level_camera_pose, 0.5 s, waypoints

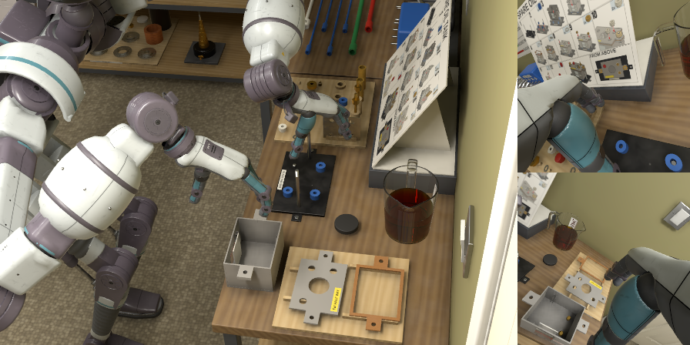R -141 1121 1081, 0 100 0, 98 0 -20, 119, tips 21 -14 152, 30 130 154, 6 130 155. L 53 1288 1423, 0 100 0, -88 0 -48, 119, tips 21 14 152, 34 -130 154, 9 -130 155. Base. Camera 2238, -5 70 72, 100 7 0
R465780520500600500598500480119t500500500i500500500m500500500 L513822606500600500412500452119t500500500i500500500m500500500 B500500500

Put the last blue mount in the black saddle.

L515805612500600500403500475096t500486502i500517501m500514500
